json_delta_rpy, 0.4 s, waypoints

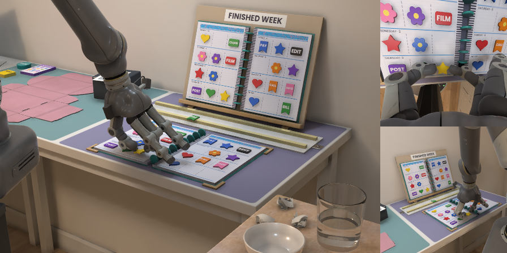R 335 -271 22, 12 -23 -97, -43 -89 16, 26, tips 0 -28 158, 30 115 165, 0 22 160, -30 115 165. Base. Camera -916 -667 589, 91 20 -36, 21 -98 -2

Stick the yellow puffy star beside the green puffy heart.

{"arm": {"position": {"x": 1.5, "y": -0.3, "z": -3.1}, "grip": 0.20, "thumb": {"thumb_x": 0.0, "thumb_y": -2.6, "thumb_z": 0.1}, "index": {"index_x": 0.0, "index_y": 1.0, "index_z": -0.5}, "middle": {"middle_x": 0.0, "middle_y": 2.4, "middle_z": 0.0}, "ring": {"ring_x": 0.0, "ring_y": 1.0, "ring_z": 0.0}}, "base": {"forward": -0.2, "left": 0.0, "turn_left": 0.0}}
